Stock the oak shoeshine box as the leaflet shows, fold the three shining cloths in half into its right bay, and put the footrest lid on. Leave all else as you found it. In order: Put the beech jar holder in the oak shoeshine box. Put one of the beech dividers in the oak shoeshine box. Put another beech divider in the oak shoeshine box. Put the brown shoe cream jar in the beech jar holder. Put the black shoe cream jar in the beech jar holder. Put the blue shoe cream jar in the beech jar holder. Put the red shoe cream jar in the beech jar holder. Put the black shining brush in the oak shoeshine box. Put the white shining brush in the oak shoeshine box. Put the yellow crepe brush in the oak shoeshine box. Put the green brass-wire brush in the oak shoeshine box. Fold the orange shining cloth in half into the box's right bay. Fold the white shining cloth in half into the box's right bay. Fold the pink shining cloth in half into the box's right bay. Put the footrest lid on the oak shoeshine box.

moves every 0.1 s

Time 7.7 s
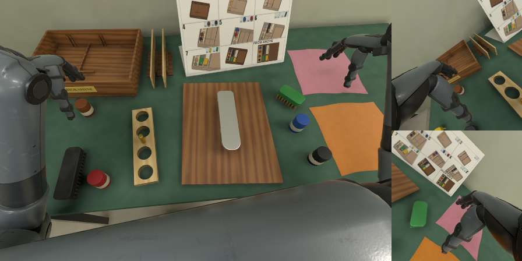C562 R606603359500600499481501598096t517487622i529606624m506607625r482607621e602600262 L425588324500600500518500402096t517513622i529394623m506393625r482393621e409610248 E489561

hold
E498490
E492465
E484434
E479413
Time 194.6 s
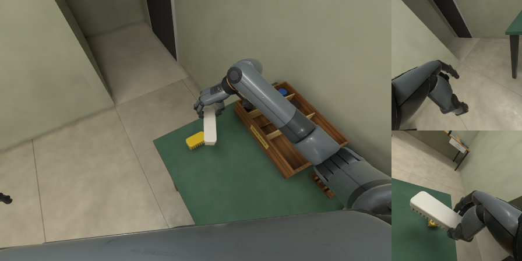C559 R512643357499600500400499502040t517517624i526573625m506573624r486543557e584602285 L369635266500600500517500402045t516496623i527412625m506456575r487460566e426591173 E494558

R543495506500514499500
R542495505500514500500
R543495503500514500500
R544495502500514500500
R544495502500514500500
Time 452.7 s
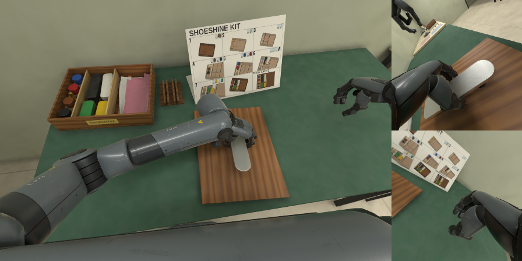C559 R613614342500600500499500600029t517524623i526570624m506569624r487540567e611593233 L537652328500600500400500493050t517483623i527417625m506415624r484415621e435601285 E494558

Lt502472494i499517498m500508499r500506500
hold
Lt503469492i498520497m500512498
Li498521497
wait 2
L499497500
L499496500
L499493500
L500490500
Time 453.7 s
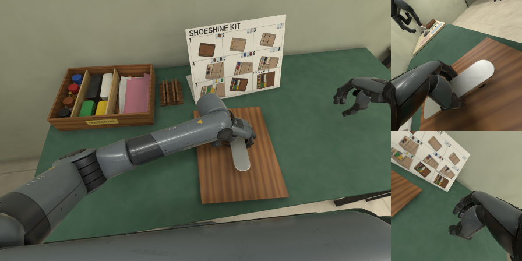C559 R613614342500600500499500600029t517524623i526570624m506569624r487540567e611593233 L537651328499600500400499493049t517483624i527418625m506417624r484416621e434601285 E494558

L501486500
L501485499
L500482499
L500483499
L500486500
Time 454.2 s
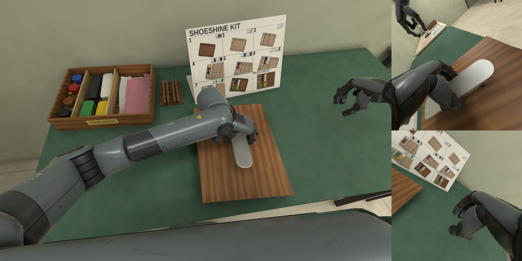C559 R613614342500600500499500600029t517524623i526570624m506569624r487540567e611593233 L537645328500600500400500493049t517483624i527419625m506417624r484416621e434600286 E494558

L500490500
hold
L500495499
hold
hold
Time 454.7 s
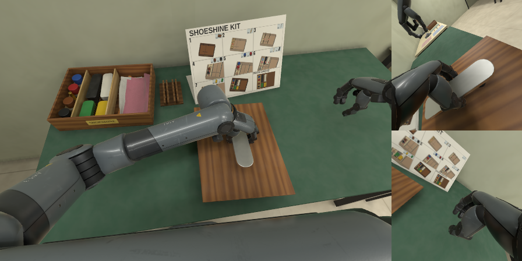C559 R613614342500600500499500600029t517524623i526570624m506569624r487540567e611593233 L537644328500600500400500493049t517483624i527419625m506417624r484416621e434599287 E494558

hold
hold
L498492499
L496485499
L493478498501500500500
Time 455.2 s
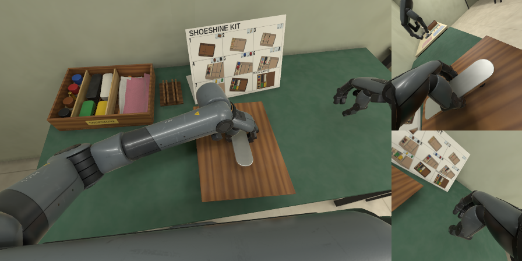C559 R613614342500600500499500600029t517524623i526570624m506569624r487540567e611593233 L536641328500600500400500493049t517483624i527419625m506417624r484416621e433599287 E494558

L491474498502500501500
L489474497502500501500
L486475497502500501500
L483480496501499501500
L481484497501497501500
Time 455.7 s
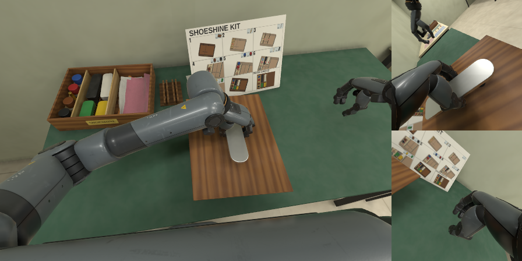C559 R613614342500600500499500600029t517524623i526570624m506569624r487540567e611593233 L529630327498600503400498491048t517483624i527419625m506418624r484416621e426597287 E494558

L478488496500496500500
L476488496500496500500t503468491i499518498m500510499
L474489495500497500500
L472490495500497500500
L471491495500496500500
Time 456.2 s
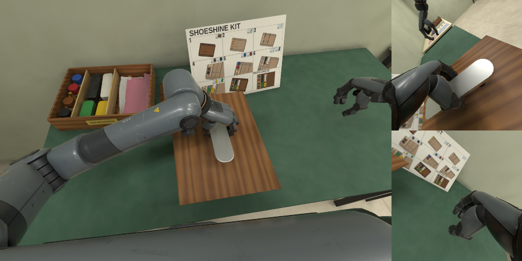C559 R613614342500600500499500600029t517524623i526570624m506569624r487540567e611593233 L515626325498600503401499484048t517483624i527419625m506418625r484416621e415597282 E494558

L470491495500496501500
L469491495500496501500
L468493495500496500500
L469494496500496500500
L470494496500496500500
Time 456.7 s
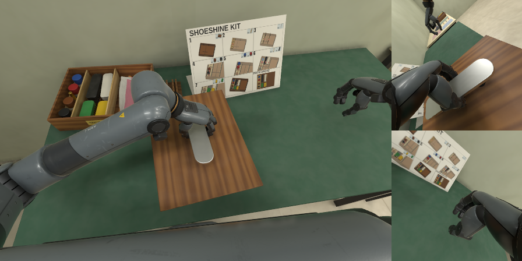C559 R613614342500600500499500600029t517524623i526570624m506569624r487540567e611593233 L499623323498600502403499477048t517483624i527419625m506418625r484416621e402595273 E494558

L471494497500497501500
L472496497500496501500
L473496498500494500500
L474497499500491500500
L474497501500490500500
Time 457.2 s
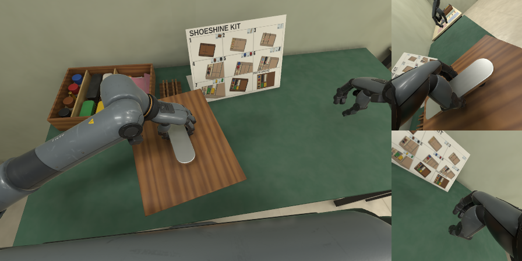C559 R613614342500600500499500600029t517524623i526570624m506569624r487540567e611593233 L484623322498600502406499465048t517483624i527419625m506418625r484416621e392593263 E494558

L474497502500489500500
L474496503500489501500
L474496504501490501500
L474497506501490500500
L474497506500490500500e488490485
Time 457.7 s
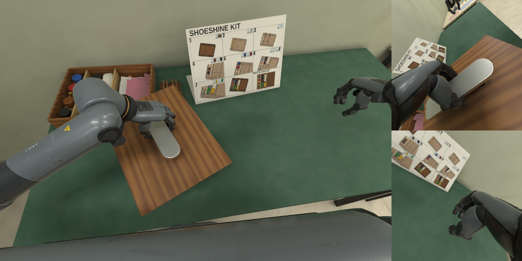C559 R613614342500600500499500600029t517524623i526570624m506569624r487540567e611593233 L469623325498600502415499448048t517483624i527419625m506418625r484416621e385590253 E494558

L474496507500490500500
L475496507500490500500
L475497508500489500500
L475496509500489501500
L475496510500490501500
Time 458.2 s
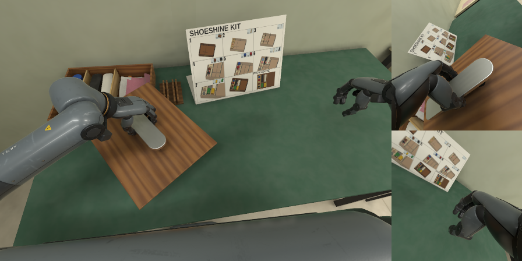C559 R613614342500600500499500600029t517524623i526570624m506569624r487540567e611593233 L456623330497600500427498432048t517483624i527419625m506418625r484417621e381586247 E494558

L475496510501490500500
L475497510501489500500
L476496510501489500500
L477496510500490501500
L477496510500490501500
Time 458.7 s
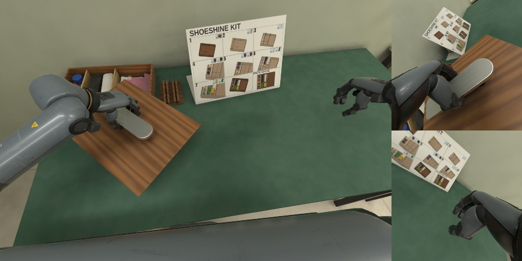C559 R614614342500600500499500600029t517524623i526570624m506569624r487540567e611593233 L442623336497600500441498419048t517483624i527419625m506418625r484416621e379584242 E494558

L477497511500490500500
L477496512501489500500
L477496513501489500500
L478496513500490500500
L478496514500490501500
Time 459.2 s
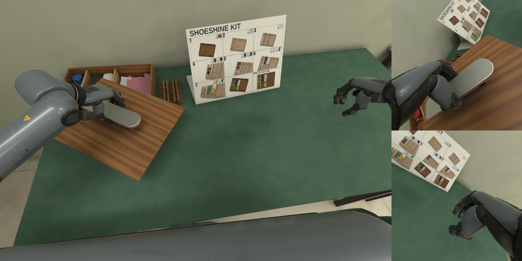C559 R614614342500600500499500600029t517524623i526570624m506569624r487540567e611593233 L430623343498600499458498409048t517483624i527419625m506418625r484416621e379583242 E494558

L478496515501489501500
L478497516501489500500
L478497516500490500500
L478496516500490500500
L479496517501490500500
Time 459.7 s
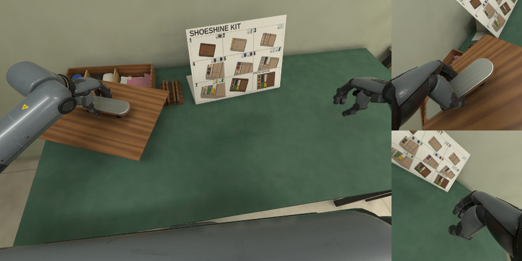C559 R614614342500600500499500600029t517524623i526570624m506569624r487540567e611593233 L418624352498600498477498403048t517483624i527419625m506418625r484416621e380584245 E494558

L479497518501489501500
L480497518501489501500
L480497518500490500500
L481497518500490500500
L482497519501492501500
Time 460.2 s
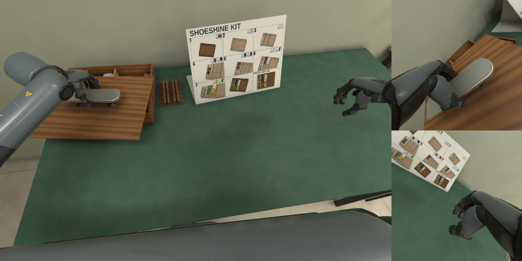C559 R614614342500600500499500600029t517524623i526570624m506569624r487540567e611593233 L407625362498600497496497400048t517483624i527419625m506418625r484417621e383586251 E494558

L483497519501493501500
L483497520501495500500
L483497521501495500500
L485498520501496500500
L487498518500496501500
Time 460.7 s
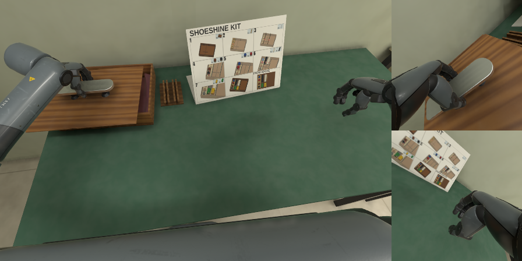C559 R614614342500600500499500600029t517524623i526570624m506569624r487540567e612593233 L398626374498600497505498400048t517483624i527419625m506418625r484417621e386586260 E494558

L491497514
L494496509501498500500
L497496504
hold
hold
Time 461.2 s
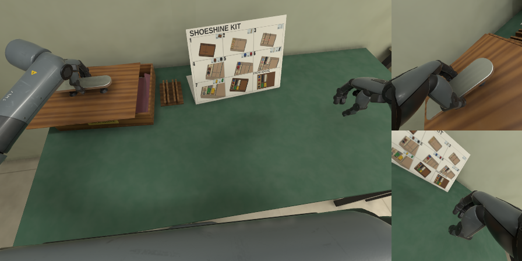C559 R614614342500600500499500600029t517524623i526570624m506569624r487540567e612593233 L395627378498600498508498400048t517483624i527419625m506418625r484417621e388585265 E494558

hold
hold
hold
L501494498500500501500
hold
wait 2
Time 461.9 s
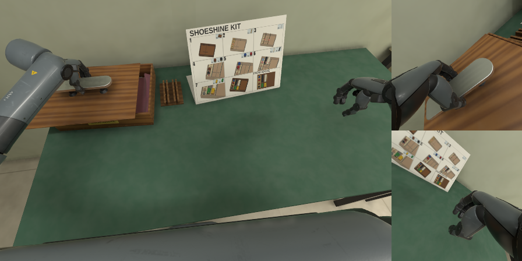C559 R614614342500600500499500600029t517524623i526570624m506569624r487540567e612593233 L395626378498600497508498400048t517483624i527419625m506418625r484417621e387585265 E494558

L503495501
L505495503
L506496506500500501500
L507496508500500502500
L509495510500501502500
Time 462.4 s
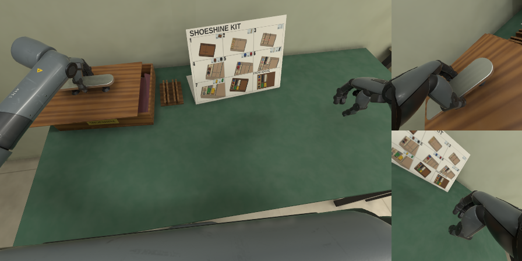C559 R614614342500600500499500600029t517524623i526570624m506569624r487540567e612593233 L397626380496600497508497400048t517483624i527419625m506418625r484417621e389585268 E494558

L510496511500501502500
L510496511500500502500
L509496511501500502500
L509497510501500502500
L508498510
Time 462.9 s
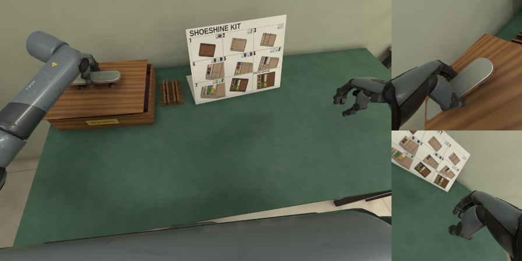C559 R614614342500600500499500600029t517524623i526570624m506569624r487540567e611593233 L402627387493600497507498400048t517483624i527419625m506418625r484417621e394585274 E494558

L508499510500501501500
L507499508500501501500
L506499506
L505499504
hold
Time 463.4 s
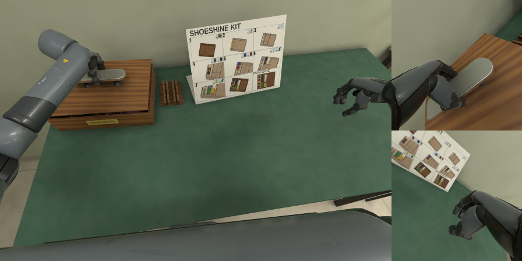C559 R614614342500600500499500600029t517524623i526570624m506569624r487540567e611593232 L405629391492600497506497400048t517483624i527419625m506418625r484417621e397585279 E494558

hold
hold
hold
L501496499
L501497498
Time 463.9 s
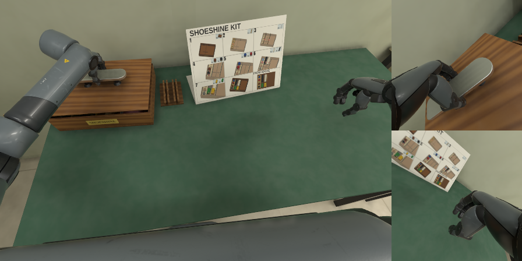C559 R614614342500600500499500600029t517524623i526570624m506569624r487540567e611593233 L405629391492600497506497400048t517483624i527419625m506418625r484417621e398585279 E494558

L501499498t501468491i499518497m500510497r500505499
L501500498
L501500498
L501500498
L501499499
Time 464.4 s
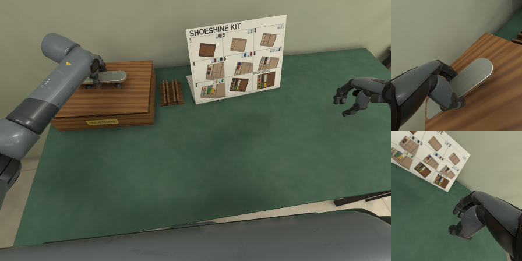C559 R614614342500600500499500600029t517524623i526570624m506569624r487540567e611593233 L405631391492600497506497400047t516483624i527420625m506418625r484416621e398586278 E494558

L501499499
L501498499
L501498499
hold
L500497499
L500498499
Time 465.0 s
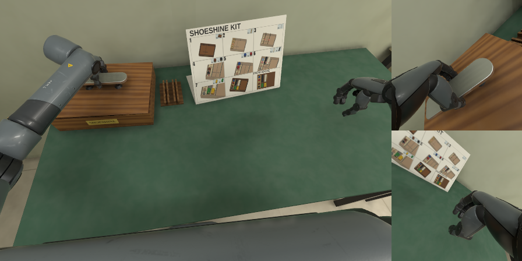C559 R614614342500600500499500600029t517524623i526570624m506569624r487540567e611593233 L405633391492600497506497400047t516483624i527420625m506418625r484416621e398586278 E494558

L500499499t504468491i500517498m500509498r499506500
hold
hold
L501499499
L501499499501499501500
L502499499i499517497r499506500
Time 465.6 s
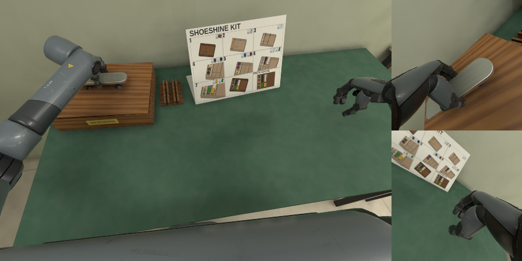C559 R614614342500600500499500600029t517524623i526570624m506569624r487540567e611593233 L405633391491600497506498400047t516483624i527420625m506418625r484416621e398586279 E494558

L502499499500499500500i499517497r499506500
Li499517497r499506500
L502499499500499500500i500517498r499506500
Lt505469491i500517498r499506500
L502500499501499500500i500517498r499506500
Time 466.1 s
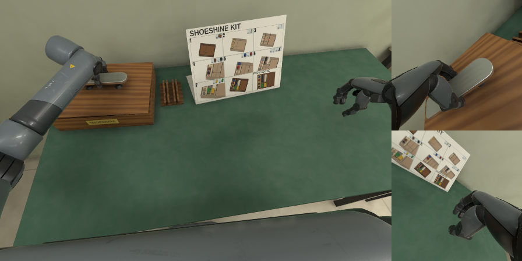C559 R614614342500600500499500600029t517524623i526570624m506569624r487540567e611593233 L405633391491600496508497400046t516482623i527420625m506418625r484415621e399586279 E494558

L502501499i499517498r499506500
L502502499i500517498r499506500
L501503499i499517497r499506500
Li500517497r499506500
L501498500i500515497r499507499
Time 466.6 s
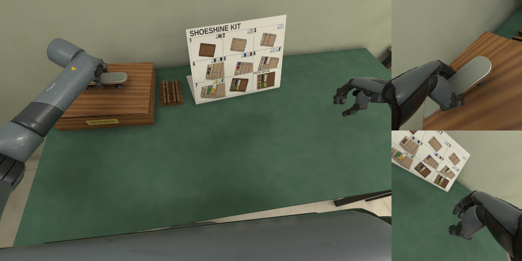C559 R614614342500600500499500600029t517524623i526570624m506569624r487540567e611593233 L406634391491600497508498400038t517478622i526422624m506423623r484416621e399587278 E494558

L501498500i500514498r499507499
Li500514499m500503500r499507499
Li500514499r499507499
L501497500i500514499r499507499
L501495500i500515498r499507499
L501493499i500515498r499507499
L500490499i500515498r499507499
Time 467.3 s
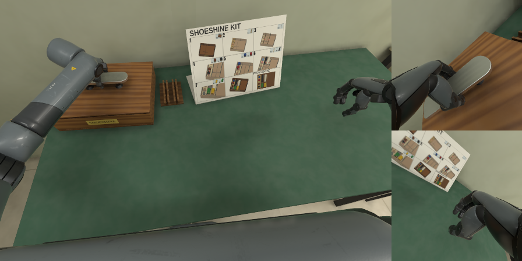C559 R614614342500600500499500600029t517524623i526570624m506569624r487540567e611593232 L406634390492600497508497400038t518478622i526422624m506424624r484418621e399587278 E494558

L500487499i500515498r499507500
L501487500i500515497r499507500
L501488500i500515497r499506500
L501490500501500500500i500515498r499507499
L501491501502500500500i500514498r499507499
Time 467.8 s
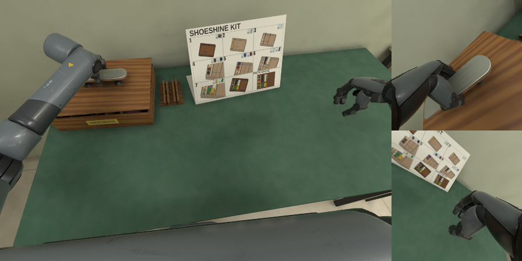C559 R614614342500600500499500600029t517524623i526570624m506569624r487540567e611593233 L406631391492600498508498400038t518478622i526422624m506424624r484418621e398586278 E494558

L502492501502501500500i500514498r499507499
L502492501502501500500i500515498r499507499
Li500515498r499506499
Li500515498r499507499
Lt501474492i500515498r499506499
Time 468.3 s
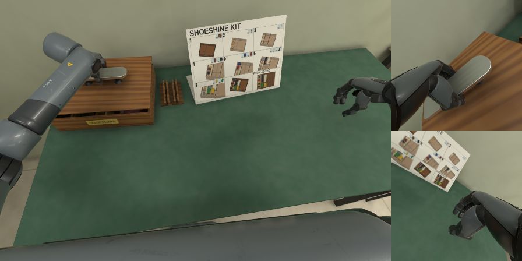C559 R614614342500600500499500600029t517524623i526570624m506569624r487540567e611593233 L406630392492600499507500400038t519478622i526422624m506424624r484419621e398586278 E494558

L501495499501500500500i500515498r499506499
Li500515498r499506499
L501496499i500515498r499507499
L500498499501501499500i500515498r499507499
L500499499501501498500t501475493i500515498r499507499
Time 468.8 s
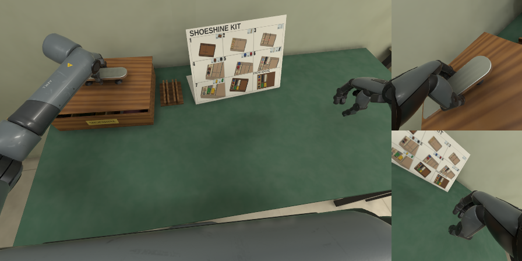C559 R614614342500600500499500600029t517524623i526570624m506569624r487540567e611593233 L406630392494600500506501400038t518478622i526422624m506424624r484418621e398586278 E494558

L500499498i500515498r499507500
L501499498500500499500i500514498r499507500
L501499499i500514498r499507499
L501499499i500514498r499507499
L501499499i500514498r499507499
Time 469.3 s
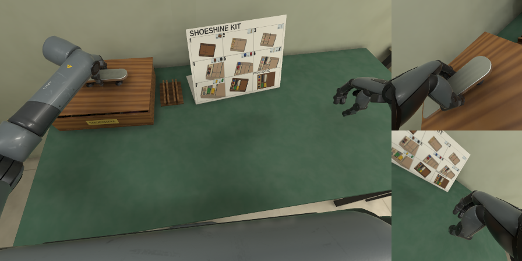C559 R614614342500600500499500600029t517524623i526570624m506569624r487540567e611593233 L406632392495600500506500400038t517478622i526422624m506424624r484418621e398587278 E494558

L501499499i500514498r499507499
L500498499i500514498r499507499
L500497497i500514498r499507499
L499496496i500514498r499507499
L498495496i500514498r499507499
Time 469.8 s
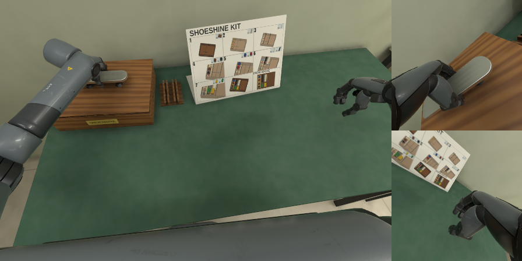C559 R614614342500600500499500600029t517524623i526570624m506569624r487540567e611593233 L406633391495600500506500400038t517478622i526422624m506424624r484418621e398588277 E494558

L498495496i500514498r499507499
L498496496i500514499r499507499
L498495497i500514499r499507499
L499495498i500515498r499507499
Li500516498r499506499
Li500516498r499507499
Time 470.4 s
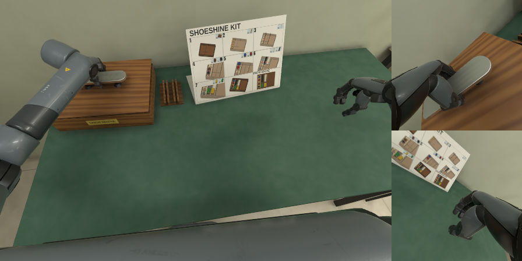C559 R614614342500600500499500600029t517524623i526570624m506569624r487540567e611593233 L405633390495600500507500400038t518477622i526422624m506424624r484418621e397588276 E494558

Li500515498r499507499
Li500515498r499507499
Li500515498r499507499
Li500515498r499507499
L500496498500501501500i500515498r499507499
L501497499i500515498r499507499
L500498499500500502500i500515498r499506499
Li500515498r499506499
L501497499500500501500i500515498r499506499
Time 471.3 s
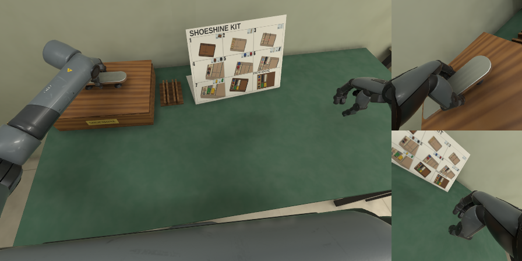C559 R614614342500600500499500600029t517524623i526570624m506569624r487540567e611593232 L405634390494600499507500400038t518477622i526422624m506424624r484419620e398588276 E494558

L501497499i500515498r499506499
L500497499499500501500i500515498r499506499
L500496499t500475493i500515498r499507499
L500497500i500515498r499506499
Li500515498r499506499
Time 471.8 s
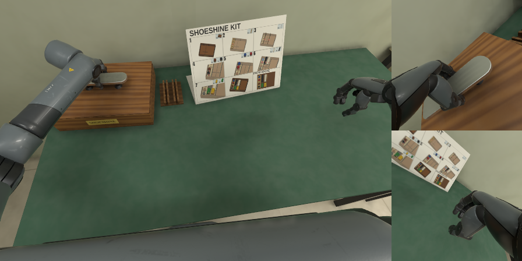C559 R613614342500600500499500600029t517524623i526570624m506569624r487540567e611593233 L405635391493600498507498400038t518477623i526422624m506424624r484419620e398588277 E494558

L500496499499501501500i500515498r499506499
L500497499i501515498r499506500
L500498500i501515498r499506499
L501498499500500500500i501515498r499507499
L501497499i501515498r499507499
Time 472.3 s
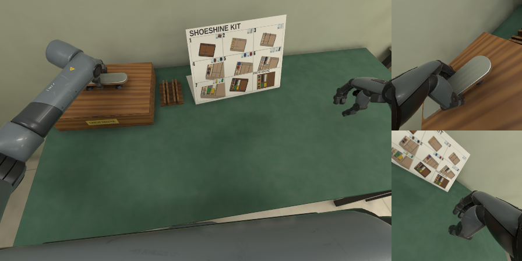C559 R613614342500600500499500600029t517524623i526570624m506569624r487540567e611593233 L405636391493600496507497400037t517477623i526422624m506424624r484419621e399587278 E494558

L500498499i501515498r499507499
L500498499i501515498r499507499
L501499499i501515498r499507499
L501500499i501515498r499507499
Li501515498r499507499
Li501515498r499507499
L500500499i501515498r499507499
Li501515498r499507499
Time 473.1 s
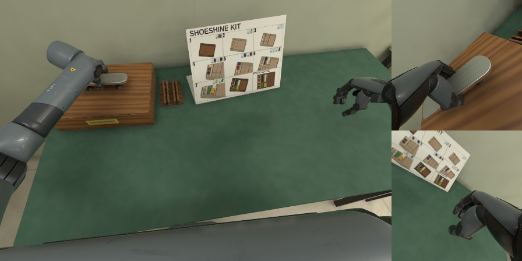C559 R613614342500600500499500600029t517524623i526570624m506569624r487540567e611593233 L405636391493600497507497400037t517477622i526422624m506425624r484419620e399588278 E494558

Li501515498r499506499
L500500499i501515498r499506499
L500502499i501515498r499506500
L500503499i501515498r499506500
L500504499i501515498r499506500
Li501515498m500502499r499506499
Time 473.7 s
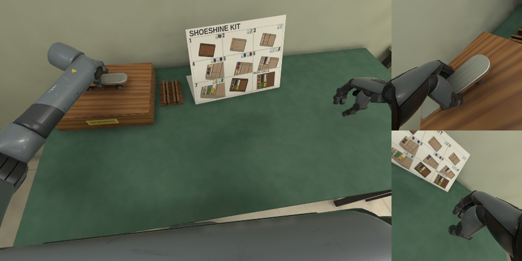C559 R613614342500600500499500600029t517524623i526570624m506569624r487540567e611593233 L405637391493600497507498400032t516473622i526422624m506426623r485422620e399588278 E494558

L500502500t502474492i500520497m500507499r499506499
Li500520497r499505499
Lt503476493i500520497r499505500
Li500519497m500503499r499505500
L500502499499501500500t501487497i500510499m500501500r499502500
Lt500499500i500499500m500499500r500499500
L500502499t500501500i500499500r500498500
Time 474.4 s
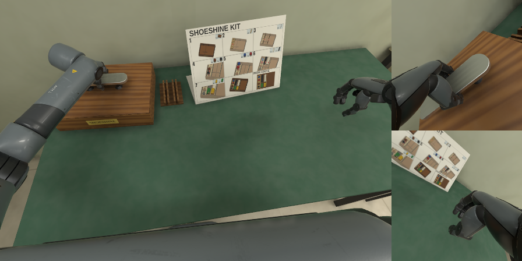C559 R613614342500600500499500600029t517524623i526570624m506569624r487540567e611593233 L405638391493600497506497400030t516473622i526423624m506430623r485425620e399588279 E494558

Lt500502500i500499500m500498500r500497500
Lt500502500i500499500m500497500r500497500
L500500500t500502500i500498500m500497500r500497500
Lt500512501i501492501m500490501r499492500
Lt501516501i501487500m500487501r499490501
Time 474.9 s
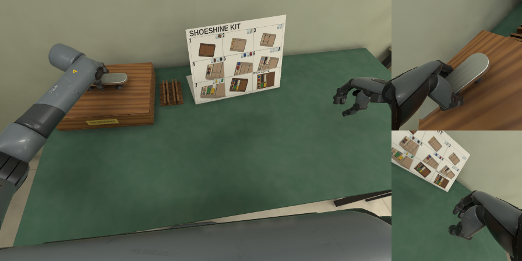C559 R613614342500600500499500600029t517524623i526570624m506569624r487540567e611593233 L405639391493600496506497400040t516478622i527418624m506424623r484419620e400588279 E494558

Lt501515501i501491500r499493501
Li500498500
Li500503500m500498500
Lt500502500i500504500
Lm500499500
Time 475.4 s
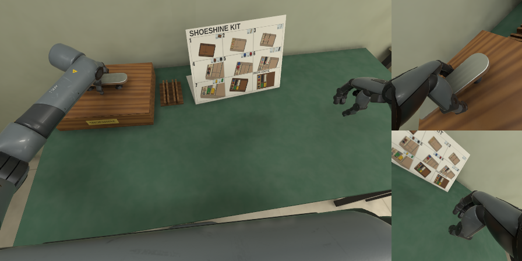C559 R613614342500600500499500600029t517524623i526570624m506569624r487540567e611593233 L405638391493600496506497400063t516493623i527413624m506413624r484412621e400588279 E494558

hold
L500499500t500505500i500496500m500495500r500496500
L500498500t500510500i501490500m500490500r499491500
L500496500t500510500m500490500r499491500
L500496500
L500492500
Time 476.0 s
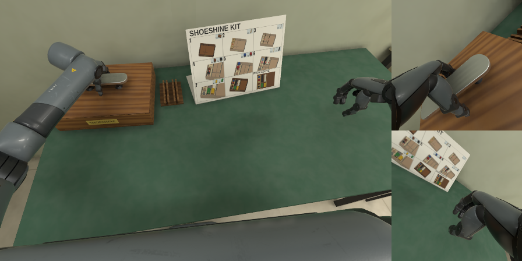C559 R613614342500600500499500600029t517524623i526570624m506569624r487540567e611593233 L405637391493600496506497400084t516504623i528403624m506403624r483403621e399588279 E494558

L500485499
L500476499
L501468499e491488501
L500466497
L500470493
